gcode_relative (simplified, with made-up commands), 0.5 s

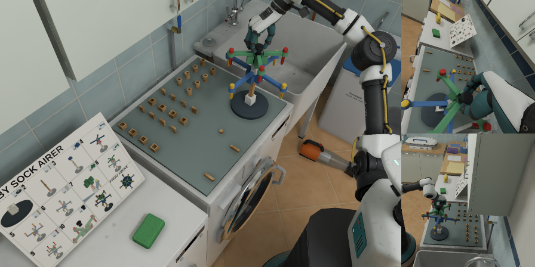R 385 -614 1165, -1 0 -100, 90 44 -1, 28, tips 15 25 124, 23 68 125, 7 68 126, -10 40 66, -21 39 59. Base. Camera 463 367 1901, 8 -61 -79, -99 -13 0

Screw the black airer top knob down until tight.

G91 G1 X-0.5 Y-0.1 Z-0.6 A-0.2 B-0.1 C-28.9 S11.3
M100 (thumb) 0.1 6.4 -2.0
M100 (index) -0.4 -4.9 -1.2
M100 (middle) -0.9 -4.1 -1.5
M100 (ring) 0.1 -0.1 -3.8
M100 (little) 0.4 0.1 -3.8
